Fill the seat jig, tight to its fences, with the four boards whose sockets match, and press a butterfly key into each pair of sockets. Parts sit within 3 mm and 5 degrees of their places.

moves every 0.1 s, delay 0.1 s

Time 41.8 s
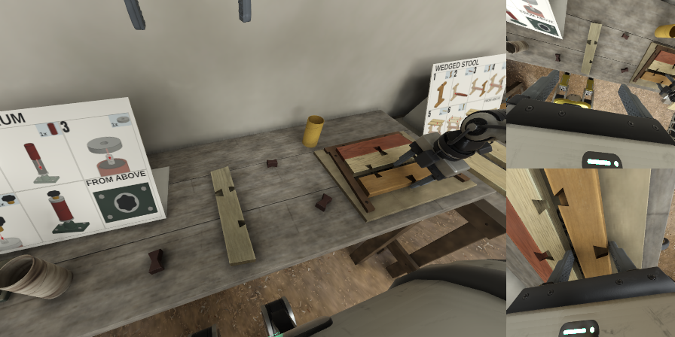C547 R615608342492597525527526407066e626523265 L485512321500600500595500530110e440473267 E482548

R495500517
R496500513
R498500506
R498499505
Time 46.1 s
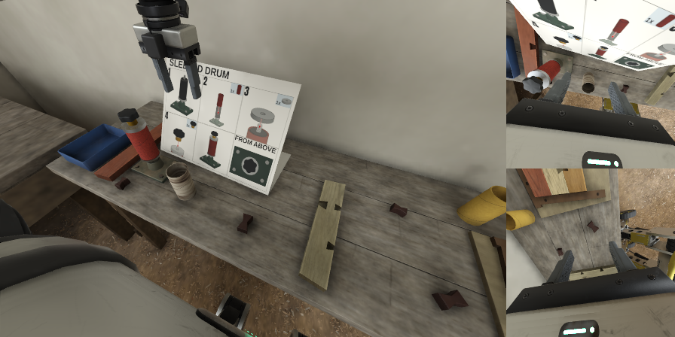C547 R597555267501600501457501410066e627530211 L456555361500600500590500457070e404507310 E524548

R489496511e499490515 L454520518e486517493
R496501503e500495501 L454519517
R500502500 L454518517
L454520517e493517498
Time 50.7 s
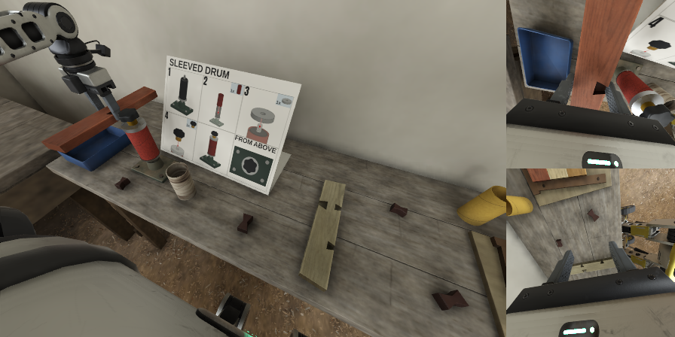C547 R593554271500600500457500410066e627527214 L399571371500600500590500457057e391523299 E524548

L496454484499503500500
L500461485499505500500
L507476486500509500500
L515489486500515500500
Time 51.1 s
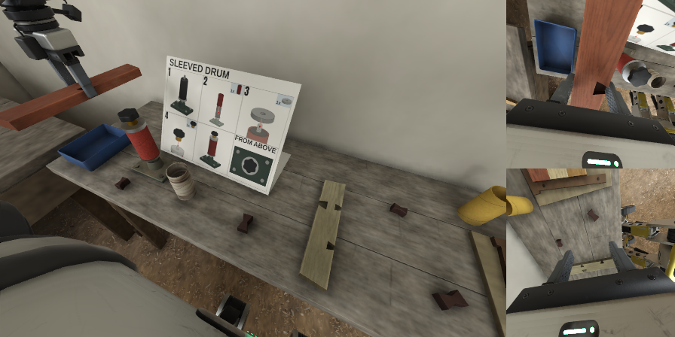C547 R593553271500600500457500410066e627527214 L398554365500600499589500454057e390522298 E524548

L523496483499522500500
L530498480500528500500
L534499478500530499500
L535499478499530499500
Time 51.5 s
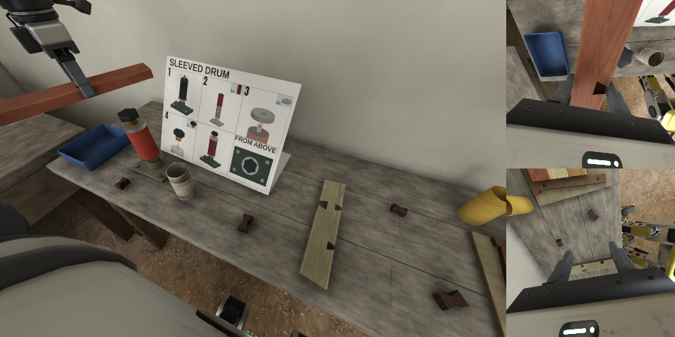C547 R593554271500600500457500410066e627527214 L409551356499600500565501424057e387525294 E524548

L535499479499531500500
L536499480499531500500
L537500480499531499500
L537500481500531499500
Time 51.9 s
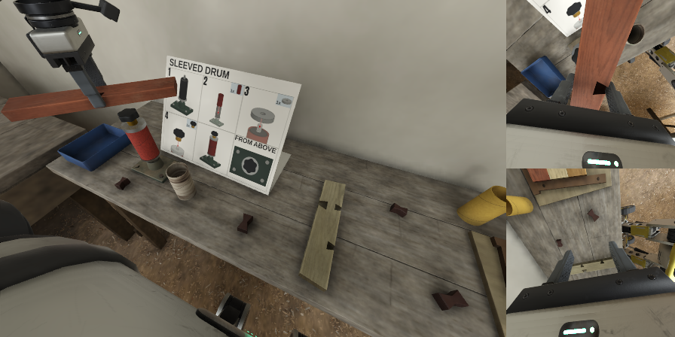C547 R593554271500600500457500410066e627527214 L424551347499600500524500403057e387525294 E524548

L537500482500531499500
L538500483499531500500e506489507
L539501484499531500500
L539500484500530499500
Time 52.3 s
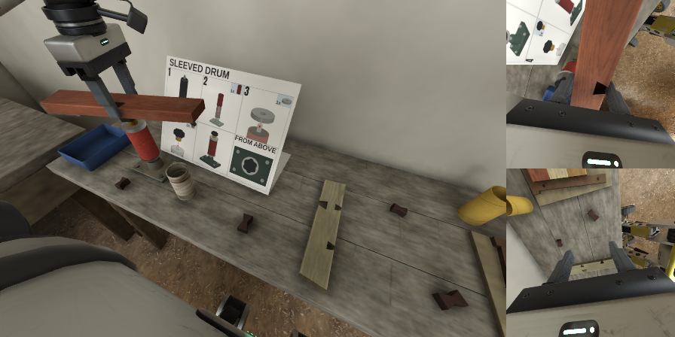C547 R593554271500600500457500410066e627527214 L441551339499600500476499403057e389521297 E524548

L539501484500530499500
L540501485500530499500
L541502486499530500500
L539502487500530500500e520481518
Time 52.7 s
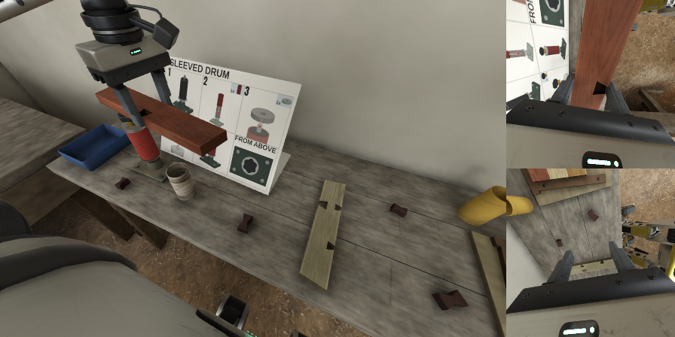C547 R593554271500600500457500410066e627527214 L456552333500600500440500420057e394516302 E524548

L532502489500525499500e518484514
L524501492500518499500
L513502497500509499500
L504501500
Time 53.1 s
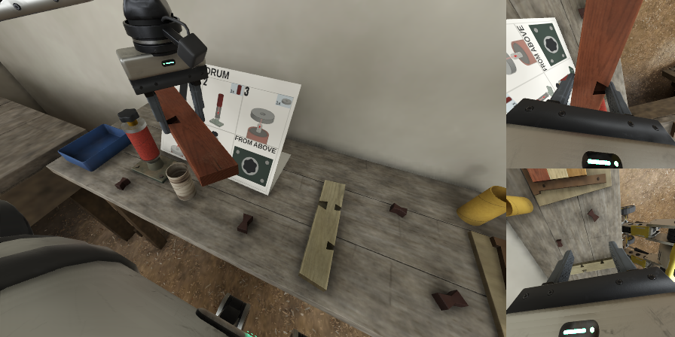C547 R593554271500600500457500410066e627527214 L471554328499600500413499450057e402510309 E524548

L500501500
L500500500
hold
hold
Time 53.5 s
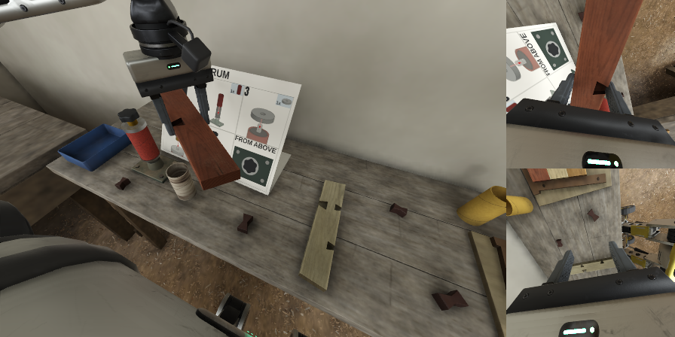C547 R593554271500600500457500410066e627527214 L471554328500600500413500450057e402510309 E524548

B495500501
B484500503
B468500506
B456500509
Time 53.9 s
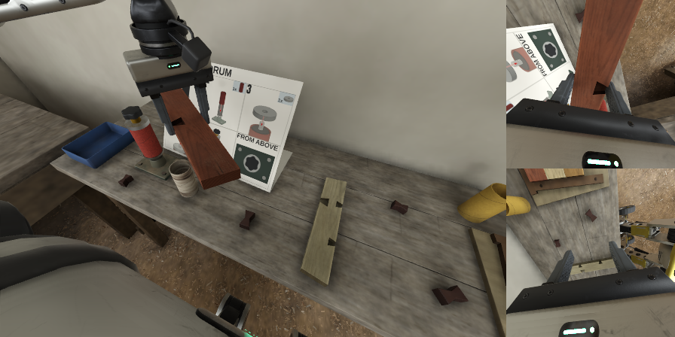C547 R593554271500600500457500410066e627527215 L471554327500600499413499450057e403510311 E524548

B450499510
B451499510
B459500508
B472500506
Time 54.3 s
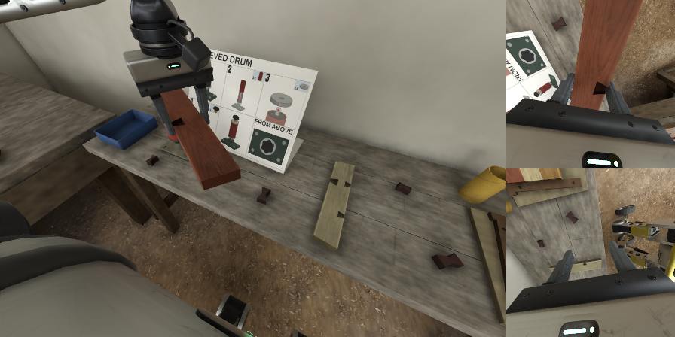C547 R593554271500600500457500410066e628527216 L471554328500600500413500450057e403510312 E524548

hold
B500500504
B503500510
B502500519
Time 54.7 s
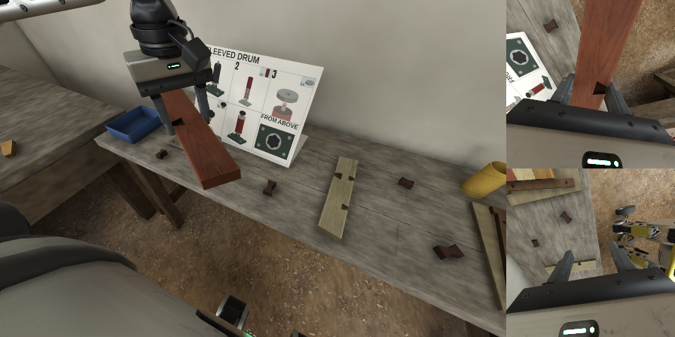C547 R593554271500600500457500410066e626527213 L471554328500600500413500450057e402510309 E524548

B502500527
B502500534
R500500501 B503500541
L499499499 B504500548
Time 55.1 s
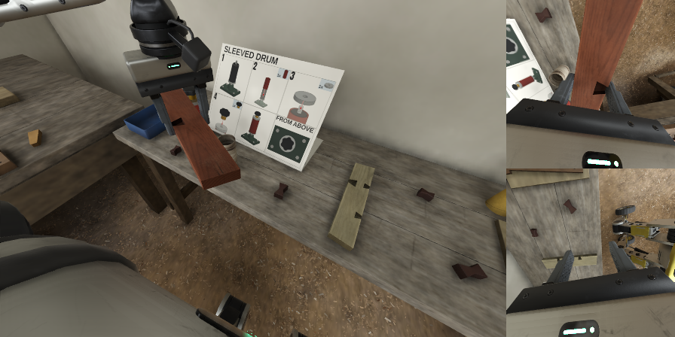C547 R593554271500600500457500410066e627527214 L471554328500600500413500450057e402510309 E524548

B504501554
R499500501 B504501559
L499499500 B505500565
R500500500 B505500570
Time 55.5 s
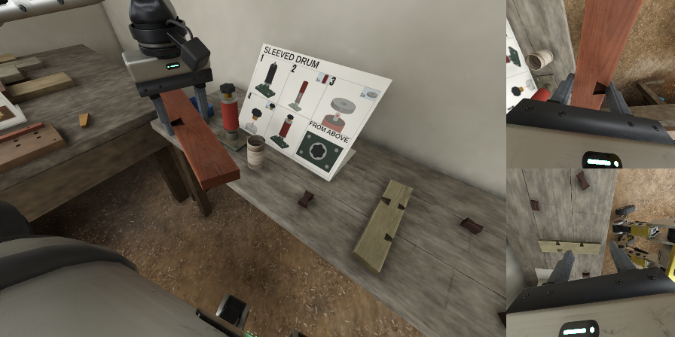C547 R593554272500600500457500410066e626527211 L471554327500600500413500450057e404510311 E524548

B506500573
B506501576
B506501579
B506500581
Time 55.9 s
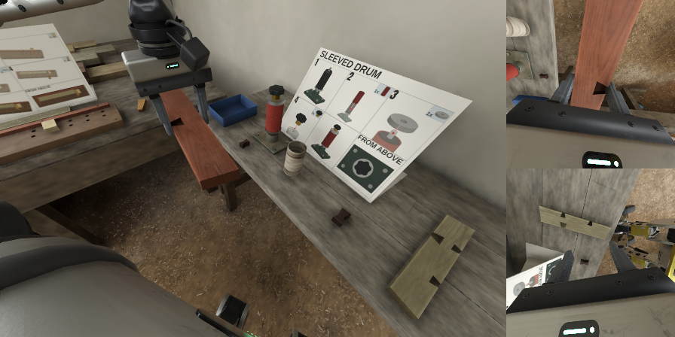C547 R593554272500600500457500410066e627527215 L471554327500600500413500450057e402510309 E524548

B506500582
R500500500 B507501582
B507501581
B506500580
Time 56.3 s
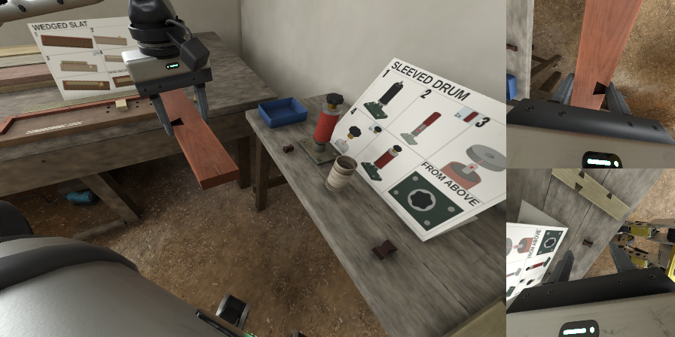C547 R593554272500600500457500410066e627527215 L471554327500600500413500450057e402510309 E524548

B506500579
B506500576
B506501572
B505501568
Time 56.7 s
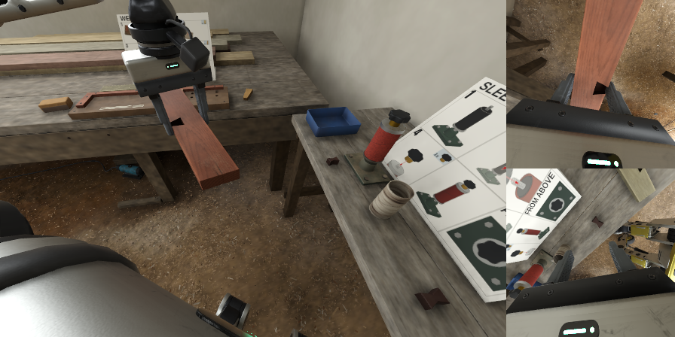C547 R593554272500600500457500410066e626527211 L471554327500600500413500450057e404510311 E524548

B505500564
B504500559
R501500499 B504500552
B504500546
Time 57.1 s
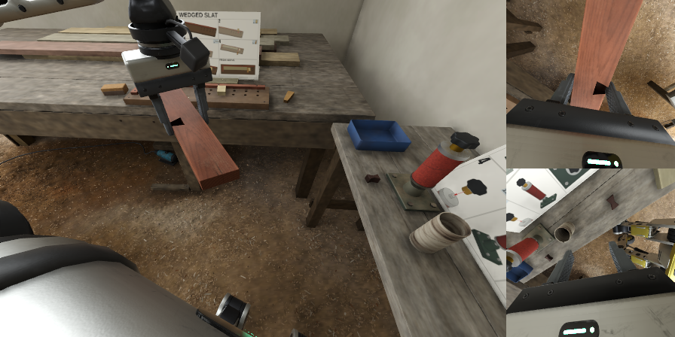C547 R593554272500600500457500410066e627527215 L471554327500600500413500450057e402510309 E524548

B503500539
L501499500 B502500532
B502500525
L501499500 B502500518
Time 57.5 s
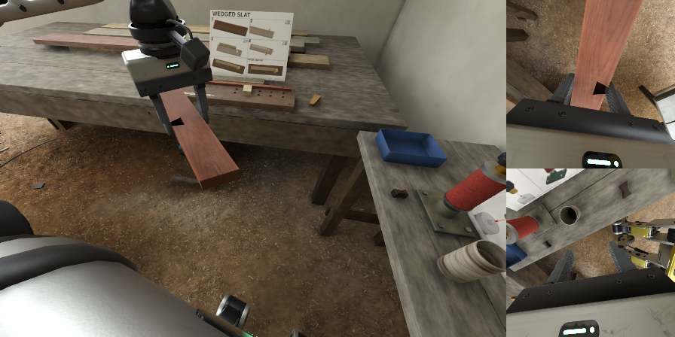C547 R593554272500600500457500410066e627527213 L471554328500600500413500450057e403510310 E524548

R501500499 B501500510
hold
R500500499
hold
